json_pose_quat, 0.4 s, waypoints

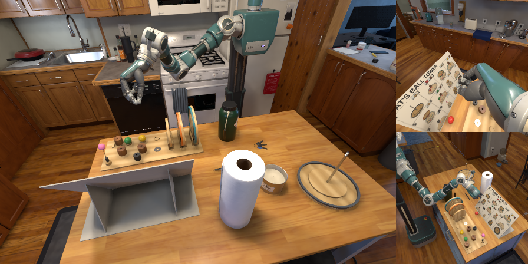R 544 -638 365, 56 5 -83, 9 -100 0, 0, tips 15 43 124, 23 52 125, 6 50 125, -9 41 60, -21 40 54. Base. Camera 1122 -534 667, -76 14 -64, 21 98 -4
{"arm": {"position": [0.544, -0.638, 0.365], "rotation": [0.011, -0.955, -0.043, -0.294], "gripper": 0.000, "thumb": [0.015, 0.043, 0.124], "index": [0.023, 0.052, 0.125], "middle": [0.006, 0.050, 0.125], "ring": [-0.009, 0.041, 0.060], "little": [-0.021, 0.040, 0.054]}, "base": [0.000, 0.000, 0.000]}

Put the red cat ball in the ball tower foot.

{"arm": {"position": [0.546, -0.623, 0.318], "rotation": [0.010, -0.963, 0.013, -0.270], "gripper": 0.056, "thumb": [0.015, 0.009, 0.124], "index": [0.026, 0.087, 0.126], "middle": [0.006, 0.086, 0.126], "ring": [-0.009, 0.041, 0.062], "little": [-0.021, 0.040, 0.058]}}
